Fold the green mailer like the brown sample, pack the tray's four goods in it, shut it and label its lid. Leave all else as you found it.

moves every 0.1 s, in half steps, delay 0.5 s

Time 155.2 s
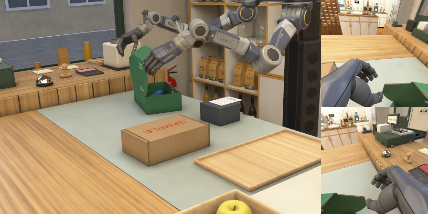C516 R457577757492576435400497508037t515521624i521573625m504573625r488574621l473575609e548572826 L488577657457576549577503564038t515479624i521427625m504427625r488426622l472424609e601575655

hold
hold
R512502490500504497500 L489502509501506499500
R522508474501506496500t500506500i500496500m500496500r500496500l500496500 L475506521501510496500t500496500i500504500m500504500r500505500l500504500
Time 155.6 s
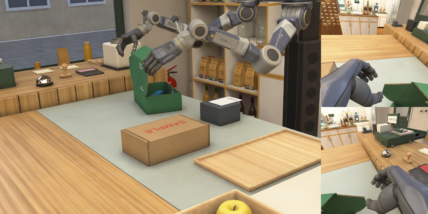C516 R456577757492576435400497508037t515521624i521573625m504573625r488574621l473575609e548572826 L488577657457576549577503564038t515479624i521427625m504427625r488426622l472424609e601575655

R520516458i500495500l500495500 L476514538t500495500m500505500l500505500
R515522451t500506500m500496500r500495500l500495500 L483520550500502500500t500495500i500505500r500505500l500505500
R515520454i500495500m500496500r500495500l500496500 L490522551t500496500i500505500m500504500r500504500l500504500e492510514
R513514466t500507499m500499500 L493514540t501493498i500504499m500502499
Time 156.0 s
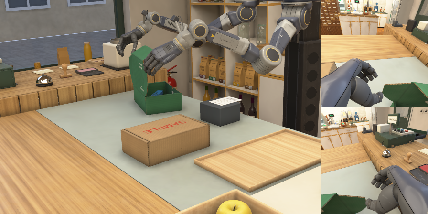C516 R456577756492576435400497509037t515521624i521573625m504573625r488574621l473575609e548572826 L488577657457576549577503563038t515479624i521427625m504427625r488426622l472424609e601575655

R508504480500500500500t500501500i500498500m500498500r500498500 L498506523t500498500i500502500m500502500
R503500494t500506498i500497499 Lt501493498i500503499m500502499
Rt500498500i500501500 Lt501486496i500507498m500504499
Rt500502500i500497500m500497500r500496500l500496500 Lt502481494i500510497m500505498r500506500l500505500
